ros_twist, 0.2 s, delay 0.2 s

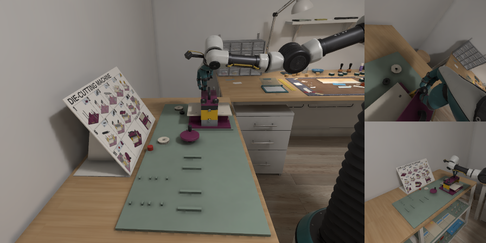R 523 -626 141, 0 0 -100, -26 -97 0, 14, tips 12 31 123, 26 60 125, 4 62 126, -10 42 56, -22 41 51. Base. Camera 1035 250 455, -37 -82 -44, -90 43 -4

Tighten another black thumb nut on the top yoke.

twist: {linear: {x: 0.002, y: 0.002, z: -0.003}, angular: {x: 0.00, y: 0.00, z: 0.00}}
gripper: {position: 0.020}
thumb: {thumb_x: -0.012, thumb_y: -0.051, thumb_z: 0.007}
index: {index_x: 0.008, index_y: 0.034, index_z: 0.006}
middle: {middle_x: -0.002, middle_y: 0.033, middle_z: 0.006}
ring: {ring_x: 0.000, ring_y: 0.000, ring_z: 0.000}
little: {little_x: 0.000, little_y: 0.000, little_z: 0.000}
cmd_vel: {linear: {x: 0.000, y: 0.000}, angular: {z: 0.00}}
